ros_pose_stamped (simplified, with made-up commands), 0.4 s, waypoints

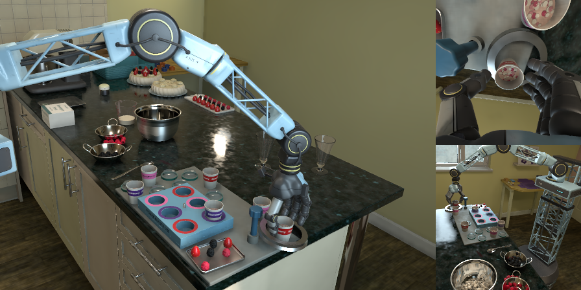R 740 -543 76, 3 -1 -100, 100 -9 3, 73, tips 0 -48 176, 30 47 178, 0 47 178, -30 47 178. Camera -228 -998 782, 73 55 -41, 61 -79 5
pose: {position: {x: 0.7399, y: -0.5432, z: 0.0764}, orientation: {x: 0.740, y: 0.673, z: 0.006, w: 0.015}}
gripper: {position: 0.0726}
thumb: {thumb_x: 0.0000, thumb_y: -0.0484, thumb_z: 0.1759}
index: {index_x: 0.0303, index_y: 0.0466, index_z: 0.1778}
middle: {middle_x: 0.0000, middle_y: 0.0475, middle_z: 0.1782}
ring: {ring_x: -0.0303, ring_y: 0.0466, ring_z: 0.1778}

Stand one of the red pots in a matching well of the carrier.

pose: {position: {x: 0.7398, y: -0.5437, z: 0.0769}, orientation: {x: 0.740, y: 0.673, z: 0.006, w: 0.016}}
gripper: {position: 0.0580}
thumb: {thumb_x: 0.0000, thumb_y: -0.0393, thumb_z: 0.1759}
index: {index_x: 0.0303, index_y: 0.0375, index_z: 0.1778}
middle: {middle_x: 0.0000, middle_y: 0.0383, middle_z: 0.1782}
ring: {ring_x: -0.0303, ring_y: 0.0375, ring_z: 0.1778}
